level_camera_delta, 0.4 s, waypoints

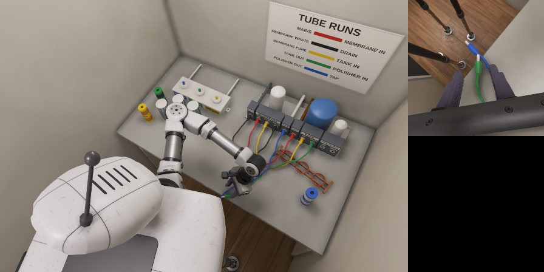R -45 1093 308, -46 87 -15, -32 0 95, 44. Base. Camera 1993, -13 87 47, 99 15 0

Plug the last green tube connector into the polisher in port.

R494509496500524500500 B500500500
